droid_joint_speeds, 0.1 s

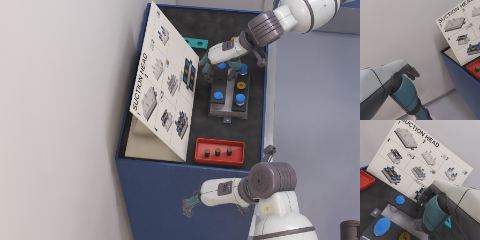R joints 12 111 39 118 85 -64 47, 692 -383 1048, 3 -1 -100, 100 -4 3, 41, tips 21 27 153, 33 88 154, 9 88 154. L joints 146 46 -74 116 80 -97 67, 683 124 1140, 0 0 -100, -100 0 0, 119, tips 22 14 152, 30 -130 154, 6 -130 154. Torso joints 268. Base. Camera 709 729 2489, 6 -54 -84, -100 -8 -2

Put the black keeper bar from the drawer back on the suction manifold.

[-0.01, -0.01, -0.01, 0.01, -0.03, 0.02, 0.02, 0.78, 0.000, 0.000, 0.000, 0.000, 0.000, 0.000, 0.000, 0.000, 0.000, 0.00, 0.00, 0.00, 0.00, 0.00, 0.00, 0.00, 0.00, 0.000, 0.000, 0.000, 0.000, 0.000, 0.000, 0.000, 0.000, 0.000, 0.000, 0.000, 0.000, 0.00]
